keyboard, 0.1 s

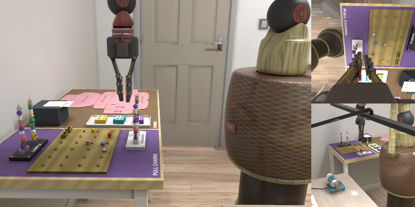R -96 208 831, 1 100 1, -100 1 -7, 8. Base. Camera 368, 0 27 96, 100 -1 0

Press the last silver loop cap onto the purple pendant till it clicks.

> a9 f17 s13 q1
